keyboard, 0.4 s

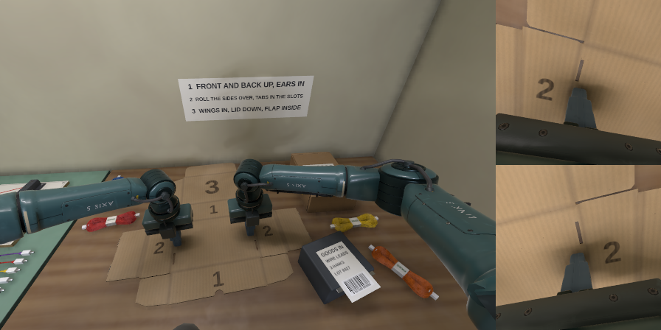R 6 519 375, 2 100 -1, 98 -1 19, 0. L -198 519 342, 0 100 1, 98 0 19, 0. Base. Camera 534, 0 60 80, 100 0 0

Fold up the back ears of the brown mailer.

R> a18 w4 q4 L> a14 s10 q4
